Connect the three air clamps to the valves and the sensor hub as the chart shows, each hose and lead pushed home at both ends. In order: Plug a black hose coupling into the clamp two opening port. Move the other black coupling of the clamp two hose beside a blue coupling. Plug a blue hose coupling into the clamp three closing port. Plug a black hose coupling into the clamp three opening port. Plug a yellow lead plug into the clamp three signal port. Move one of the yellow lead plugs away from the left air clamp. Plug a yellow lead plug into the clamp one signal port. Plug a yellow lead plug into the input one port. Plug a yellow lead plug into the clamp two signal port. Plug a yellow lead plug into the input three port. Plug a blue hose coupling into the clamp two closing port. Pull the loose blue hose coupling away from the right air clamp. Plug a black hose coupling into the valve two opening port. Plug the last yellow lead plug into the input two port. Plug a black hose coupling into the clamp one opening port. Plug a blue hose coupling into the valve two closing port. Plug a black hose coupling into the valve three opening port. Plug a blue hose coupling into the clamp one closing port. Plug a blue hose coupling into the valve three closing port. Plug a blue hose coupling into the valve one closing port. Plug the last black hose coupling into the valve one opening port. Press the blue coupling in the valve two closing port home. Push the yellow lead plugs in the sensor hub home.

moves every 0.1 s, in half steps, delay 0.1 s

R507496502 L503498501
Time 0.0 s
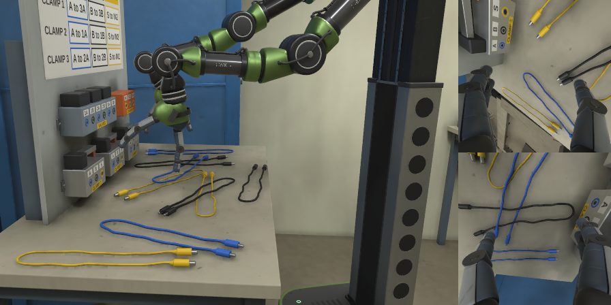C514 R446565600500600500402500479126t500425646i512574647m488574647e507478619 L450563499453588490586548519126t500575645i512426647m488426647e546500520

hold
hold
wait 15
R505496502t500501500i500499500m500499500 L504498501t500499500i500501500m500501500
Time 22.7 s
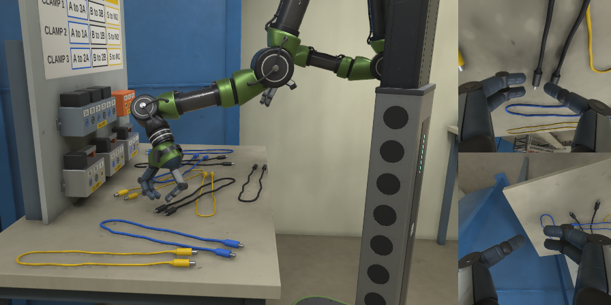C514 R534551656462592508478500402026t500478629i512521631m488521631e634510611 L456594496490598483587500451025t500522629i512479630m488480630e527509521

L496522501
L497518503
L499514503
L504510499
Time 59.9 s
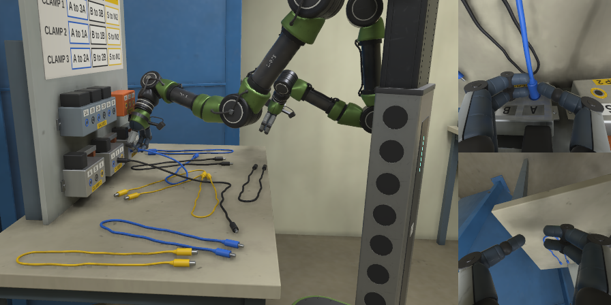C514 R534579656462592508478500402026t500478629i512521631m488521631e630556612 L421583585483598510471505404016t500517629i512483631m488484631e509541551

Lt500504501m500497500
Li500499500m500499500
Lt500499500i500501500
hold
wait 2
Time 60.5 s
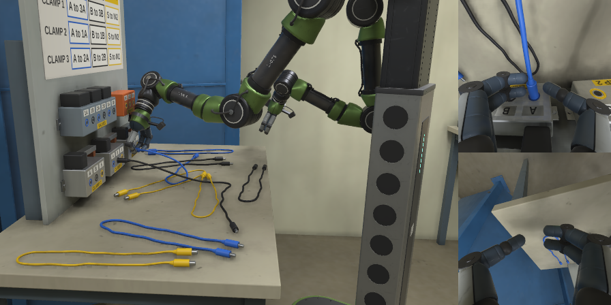C514 R534579656462592508478500402026t500478629i512521631m488521631e630556612 L421583585483598510471505404022t500520630i512481631m488481631e509541551

hold
L504494501
L508490499
L519480499
L529472498503496503500
L540466500511490507500
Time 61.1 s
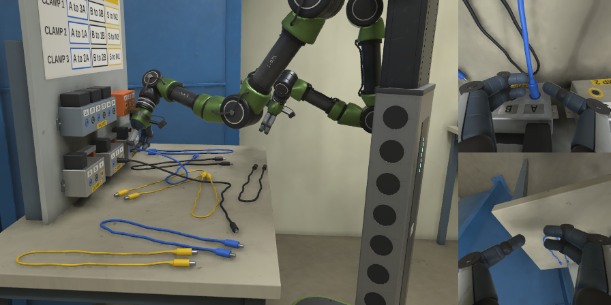C514 R534579656462592508478500402026t500478629i512521631m488521631e630556612 L423581585482598511471505404022t500520630i512481631m488481631e510542551

L549468501519480512500t500502500i500498500m500498500
L556478501530470517500
L559490504538458522500
L557500505546450526500
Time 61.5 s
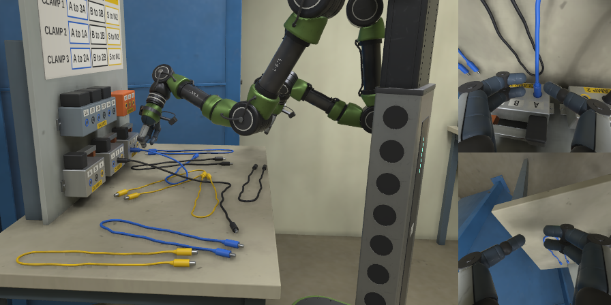C514 R534579656462592508478500402026t500478629i512521631m488521631e630556612 L431577586471594521484517403026t500522630i512480631m488479631e519548546

L558504507550444526500
L557506509551442524500
L557508509552440521500
L555510510553436517500
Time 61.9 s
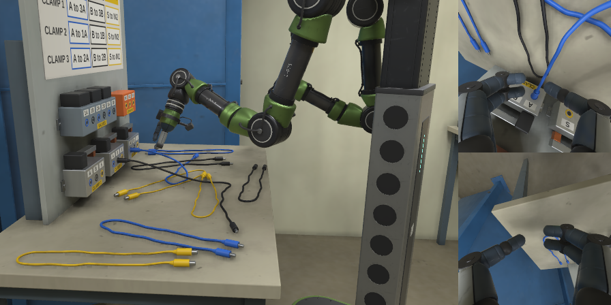C514 R534579656462592508478500402026t500478629i512521631m488521631e630556612 L440578588450580533511543410026t500522630i512479631m488479631e532554539

L555510510552436515500
L553508512553434511500
L553508511552434509500
L553508512551432505500
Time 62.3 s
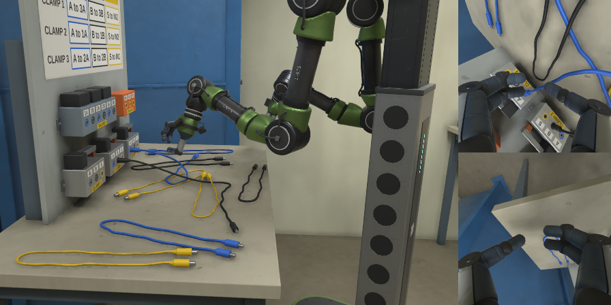C514 R534579656462592508478500402026t500478629i512521631m488521631e630556612 L448579590432566532535568436026t500522630i512479631m488479631e543557532

L553508511549432501500
L552508513550432497500
L552508513549432493500
L550506514547430489500
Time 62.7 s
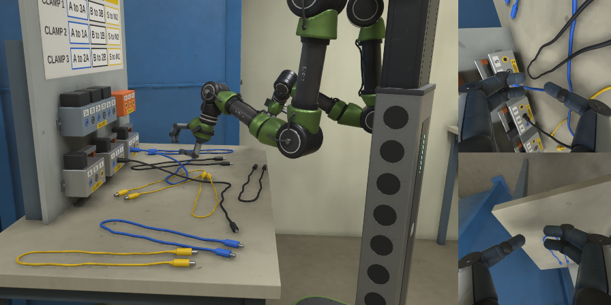C514 R534579656462592508478500402026t500478629i512521631m488521631e630556612 L456580592422558521553581474026t500522630i512479631m488479631e550558528

L551506511546430485500
L549506512544430482500
L549506512544432480500
L547504513542432476500
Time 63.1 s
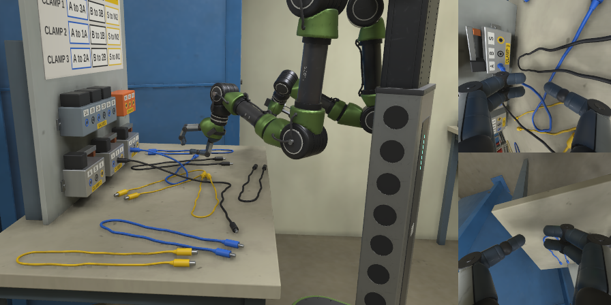C514 R534579656462592508478500402026t500478629i512521631m488521631e630556612 L464582594422562505562576518026t500522630i512479631m488479631e551558526

L548504514541432472500
L547504513538432469500
L547504513536432465500
L545504511536432464500
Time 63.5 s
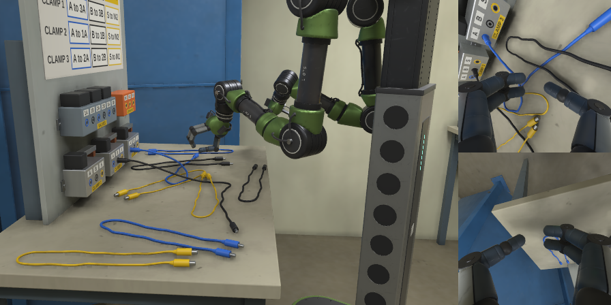C514 R534579656462592508478500402026t500478629i512521631m488521631e630556612 L471583596434574491558558557026t500522630i512479631m488479631e551558528

L545502511534434460500
L545504511532434459500
L545504511530436455500
L544504510529438451500
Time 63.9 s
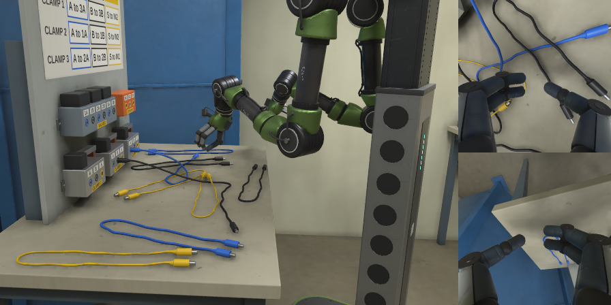C514 R534579656462592508478500402026t500478629i512521631m488521631e630556612 L479584598457589486542533584026t500522630i512479631m488479631e549557530

L542502510528438449500
L541504508525440446500
L541506508523442445500
L541510508519446446500
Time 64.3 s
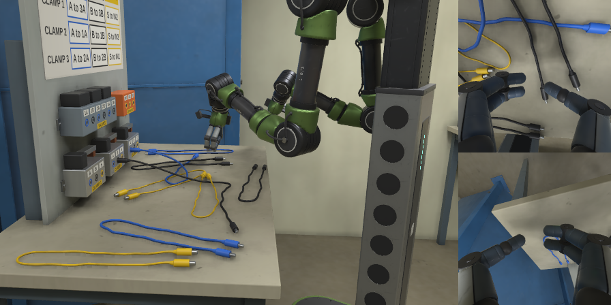C514 R534579656462592508478500402026t500478629i512521631m488521631e630556612 L487585600490599491516511598026t500522630i512479631m488479631e547557530

L541514506518452449500
L538520505513462459500
L533524503510474469500
L527524503506484483500
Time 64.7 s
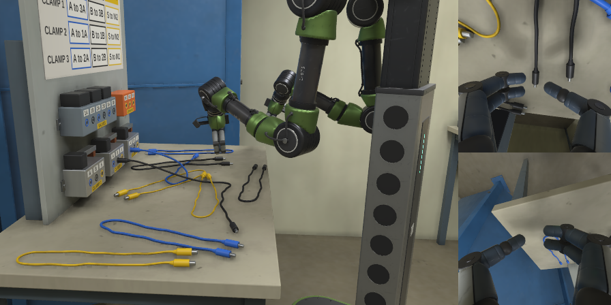C514 R534579656462592508478500402026t500478629i512521631m488521631e630556612 L493588601516599500494501600026t500522630i512479631m488479631e547557529

L518520502
L511514500
hold
L504502499500500500500
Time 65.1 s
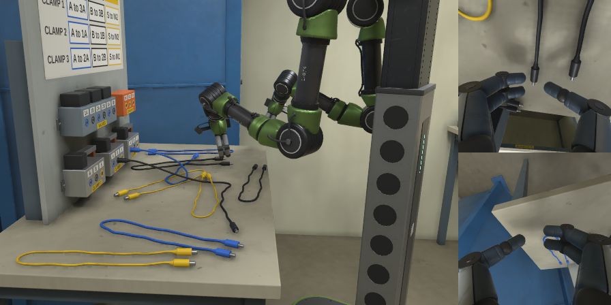C514 R534579656462592508478500402026t500478629i512521631m488521631e630556612 L495591602519598502491500600026t500522630i512479631m488479631e549557528

hold
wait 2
L501506497
L499516498
L499526498
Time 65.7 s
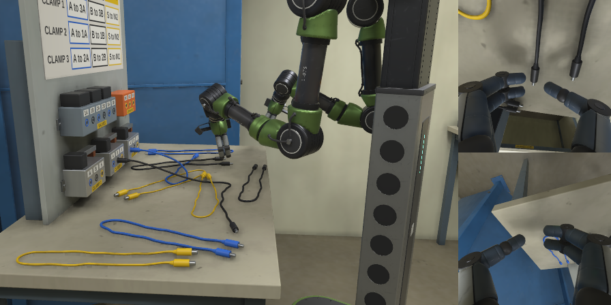C514 R534579656462592508478500402026t500478629i512521631m488521631e630556612 L496592602520598502491500600026t500522630i512479631m488479631e549558528

L499530498
L502530499
L502528499
L502522499
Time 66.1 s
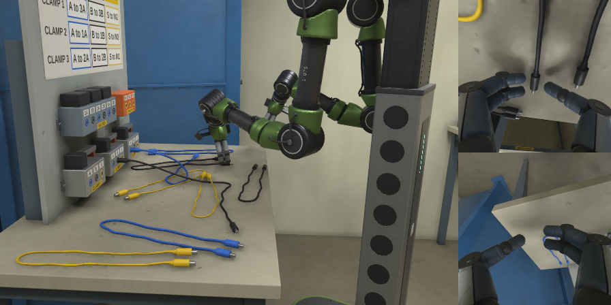C514 R534579656462592508478500402026t500478629i512521631m488521631e630556612 L495597602520598502491500600026t500522630i512479631m488479631e550558527

L502516499t500495500i500505500m500504500
Lm500505500
L502506499t500495500i500505500m500505500
L502506499t500495500i500505500m500505500
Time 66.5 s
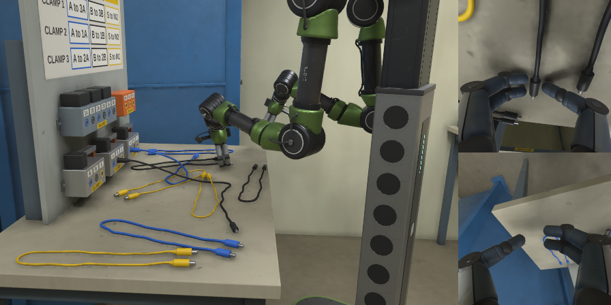C514 R534579656462592508478500402026t500478629i512521631m488521631e630556612 L496599602520598502491500600017t500518630i512484630m488483631e550558527

Lt500495500i500505500m500505500
L501506497t500495500m500505500
Lt500501500i500499501m500505500
L501506497499500498500t500498499i500501500m500502499
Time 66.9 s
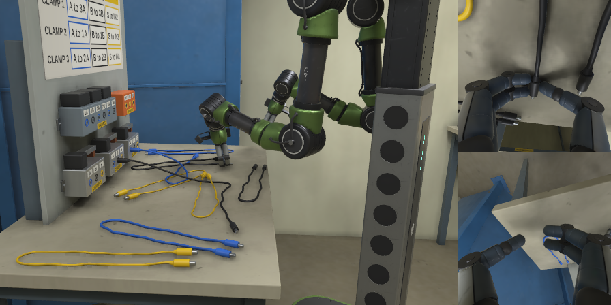C514 R534579656462592508478500402026t500478629i512521631m488521631e630556612 L495599602519598502491500600011t500514629i512487630m488487631e550558527

Lt500493496i500505498m500505497
Lt500488493i500508496m500507495
Lm500508495
Li500508497
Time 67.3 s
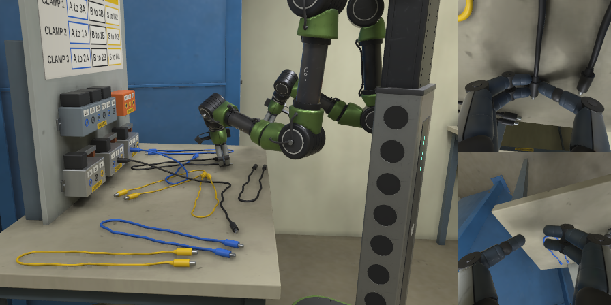C514 R534579656462592508478500402026t500478629i512521631m488521631e630556612 L496599602520598502491500600008t500513628i512487629m488488630e550558527

L501498497
L501490497
L502472499
L502450499t500492496m500507496
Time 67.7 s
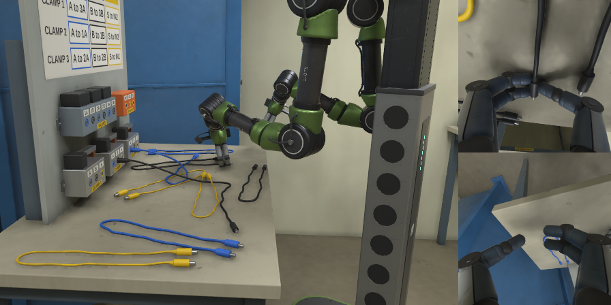C514 R534579656462592508478500402026t500478629i512521631m488521631e630556612 L495598601520598501491500600008t500512628i512487630m488488630e550558527

L500424500501502502500t500494497i500507497m500505497
L499408498499504504500
L493408498496510512500
L489418498492518520500i500508496m500506497
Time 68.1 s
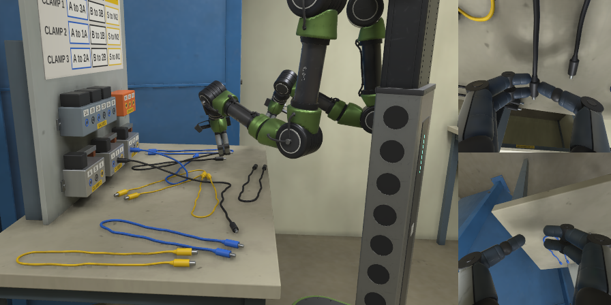C514 R534579656462592508478500402026t500478629i512521631m488521631e630556612 L495585601518598501493500600008t500513628i512487630m488488630e548557529

L480440499488530532500t500492496i500509495
L474462499483540542500t500494497i500508496
L468478499480548550500i500507496m500505497
L465488498477554553500
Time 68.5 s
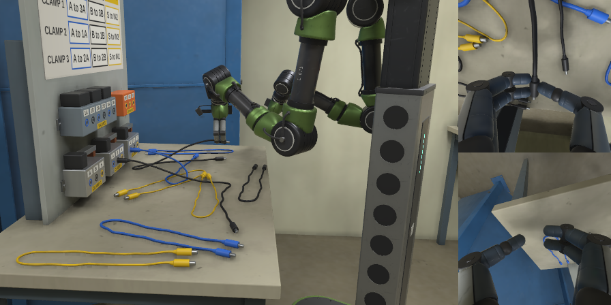C514 R534579656462592508478500402026t500478629i512521631m488521631e630556612 L490577601496600492511509599008t500513628i512487630m488488630e545557532

L463494497475558554500
L462498495472560553500
L462498495471562549500
L461498493468564546500
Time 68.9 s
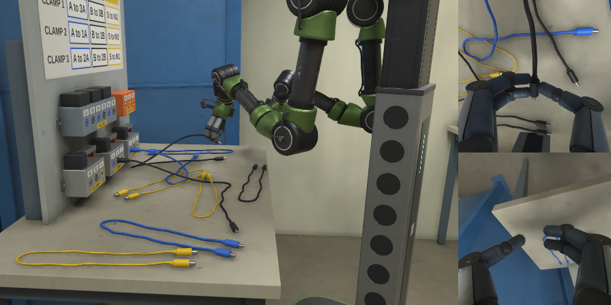C514 R534579656462592508478500402026t500478629i512521631m488521631e630556612 L483577600463592484537530588008t500513628i512487630m488488630e546557533

L460498495466566542500
L459498494466566540500
L459498494464566536500
L459498494464568535500
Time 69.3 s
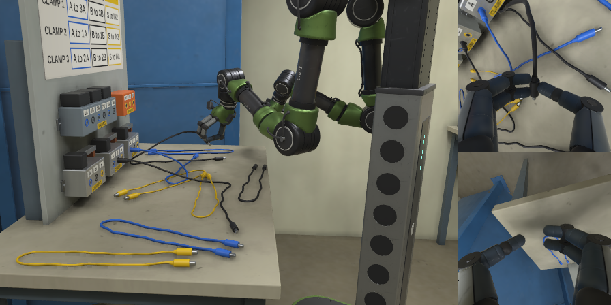C514 R534579656462592508478500402026t500478629i512521631m488521631e630556612 L476576600438577487555556562008t500513628i512487630m488488630e548557532

L457498494460568531500
L457498492459570528500
L457496492458570524500t500494498i500508495m500505498
L457496492456570520500
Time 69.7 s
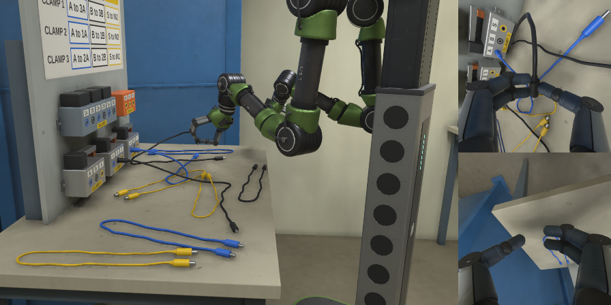C514 R534579656462592508478500402026t500478629i512521631m488521631e630556612 L468576599423564498562575523008t500513628i512487630m488488630e548557531

L456496490455568516500
L454496491454568513500
L454496491452568509500
L455496493451568505500t500493496
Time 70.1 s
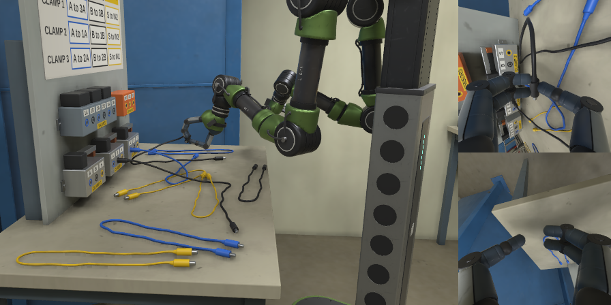C514 R534579656462592508478500402026t500478629i512521631m488521631e630556612 L460575598420559514556580480008t500513629i512487630m488488630e547557532

L453494494449568501500t500492495i500509494m500506497
L453494494448568498500t500491495
L452494492449566493500t500491495i500510494m500507497
L452494492448566491500
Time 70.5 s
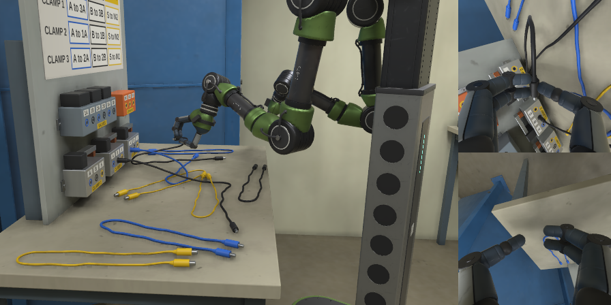C514 R534579656462592508478500402026t500478629i512521631m488521631e630556612 L453574597428565525540568439007t500512628i512487630m488488630e542556536

L451492494447564489500t500491495i500511494m500508496
L451492494446564486500
L451492494446562481500
L451492494446560479500
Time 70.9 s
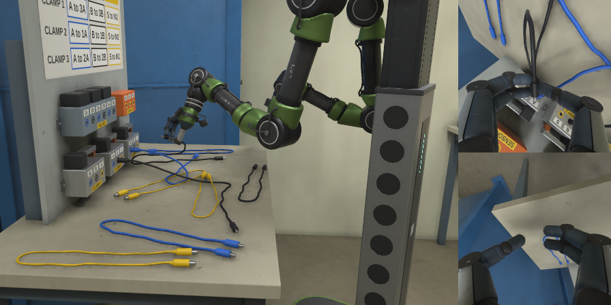C514 R534579656462592508478500402026t500478629i512521631m488521631e630556612 L445574596444578528517544412007t500512628i512488630m488488630e533553543

L450494497446558475500
L450498497447552470500
L452508498452542468500
L454520497459530468500
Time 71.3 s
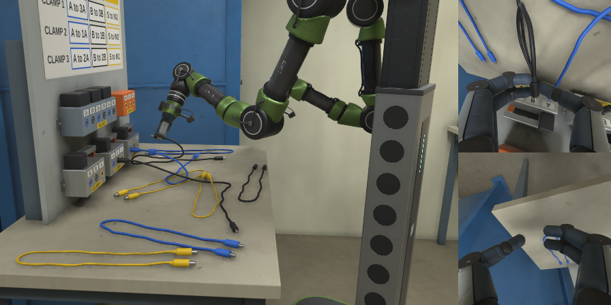C514 R534579656462592508478500402026t500478629i512521631m488521631e630556612 L437574596464592517492515401007t500512628i512488630m488488630e521547551

L458532501468514471500
L462540501478504476500t500494498i500508495m500505498
L471538502488496483500t500493497i500509494m500506497
L477532500492494490500t500492496i500510494
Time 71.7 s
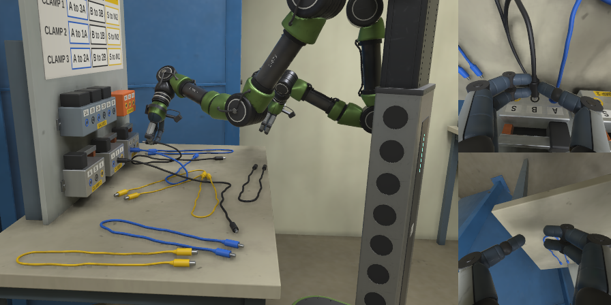C514 R534579656462592508478500402026t500478629i512521631m488521631e630556612 L430580596479598504488501401008t500513629i512488630m488488630e511540558

L485520499496496495500t500490495i500511493m500507496
L489512498t500494497i500508495m500505497
hold
hold
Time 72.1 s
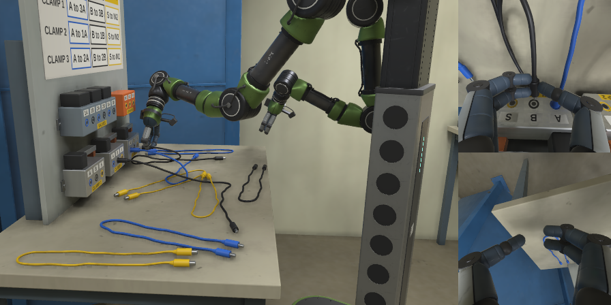C514 R534579656462592508478500402026t500478629i512521631m488521631e630556612 L428583596482598502490500401008t500513629i512488630m488488630e508537559

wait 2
L497496499500504500500
L493494498500510500500
L487494498500512500500
L485496499500510500500
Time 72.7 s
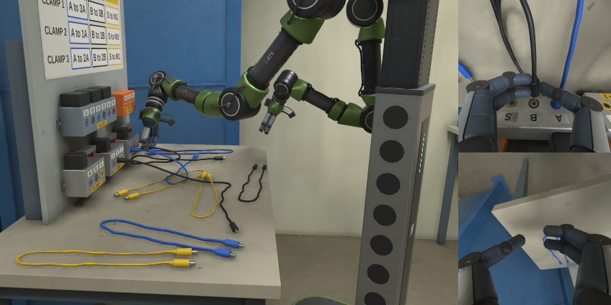C514 R534579656462592508478500402026t500478629i512521631m488521631e630556612 L427583596482598502487500401008t500513629i512488630m488488630e508537559

L485500499500506500500
L485502499
L485502501
L487500500
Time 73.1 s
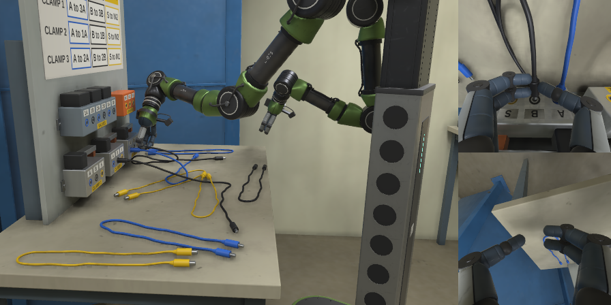C514 R534579656462592508478500402026t500478629i512521631m488521631e630556612 L424583596482598503483500401008t500513629i512488630m488488630e506536560

L489498500
L491496499t500493497i500509494
Lt500492496i500510494m500507497
L493498498t500491495i500511493m500507496
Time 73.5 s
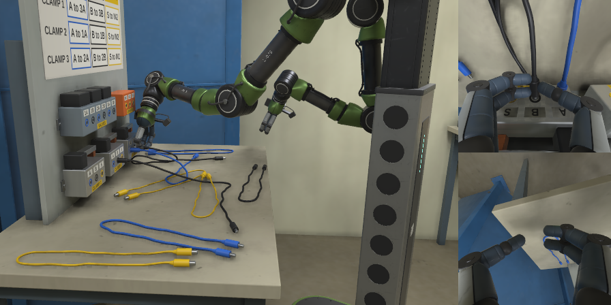C514 R535579656462592508478500402026t500478629i512521631m488521631e630556612 L423583596482598503483500401008t500513629i512487630m488488630e505535560

hold
hold
hold
hold
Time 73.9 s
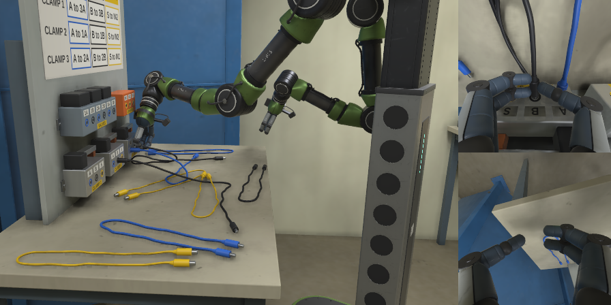C514 R534579656462592508478500402026t500478629i512521631m488521631e630556612 L422583596482598503483500401007t500512628i512488630m488488630e505535560

L493498498t500487493i500514491m500510494
L489498498t500486492i500515490m500511494
L482496498
L476496498t500487492
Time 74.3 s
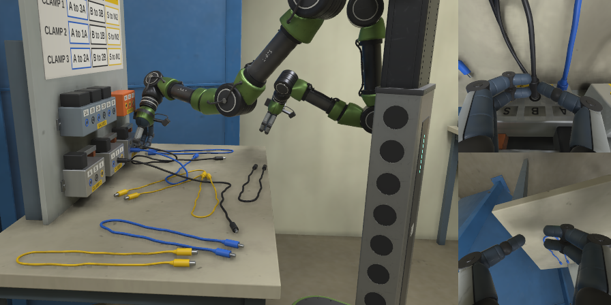C514 R535579656462592508478500402026t500478629i512521631m488521631e630556612 L422583596482598503483500401007t500511628i512487630m488488630e504534561

L471498498t500485490i500513494m500513493
L471498498
hold
hold
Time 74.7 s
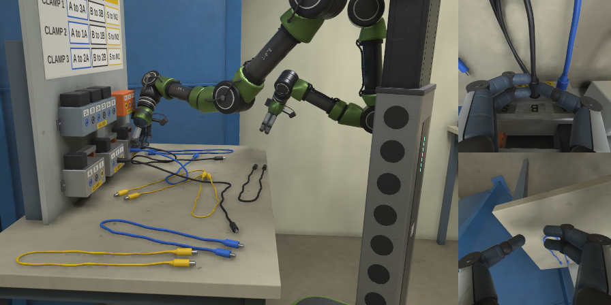C514 R535579656462592508478500402026t500478629i512521631m488521631e630556612 L421583596483598502483499402006t500511627i512487630m488488631e502532561

L480498499
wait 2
L487498498
L495498498
L501498497
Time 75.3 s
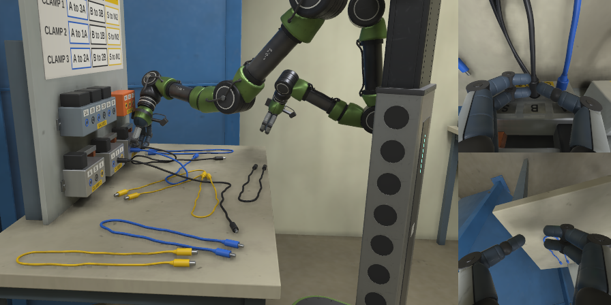C514 R535579656462592508478500402026t500478629i512521631m488521631e630556612 L421583596482598503483500402006t500511627i512487630m488488631e503533561

L508500497
L508500497
hold
hold
